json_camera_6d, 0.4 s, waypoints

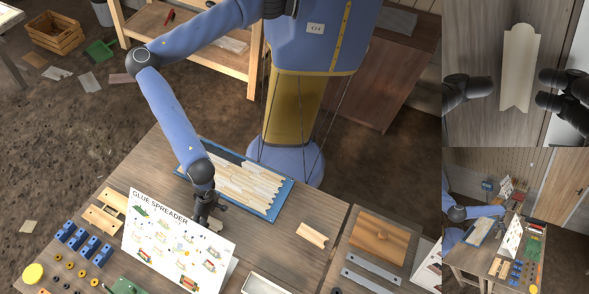R -53 279 1372, 2 58 82, -45 73 -51, 48, tips 0 -36 159, 15 34 160, -15 35 161. Base. Camera 1326, -1 -58 -81
{"arm": {"position": [-0.053, 0.279, 1.372], "rotation": [0.892, 0.361, -0.273, -0.453, 0.732, -0.509], "gripper": 0.048, "thumb": [0.000, -0.036, 0.159], "index": [0.015, 0.034, 0.160], "middle": [-0.015, 0.035, 0.161]}, "base": [0.000, 0.000, 0.000]}

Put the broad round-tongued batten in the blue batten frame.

{"arm": {"position": [-0.055, 0.282, 1.370], "rotation": [0.871, 0.392, -0.296, -0.491, 0.714, -0.499], "gripper": 0.049, "thumb": [0.000, -0.037, 0.159], "index": [0.015, 0.035, 0.160], "middle": [-0.015, 0.035, 0.160]}, "base": [0.000, 0.000, 0.001]}
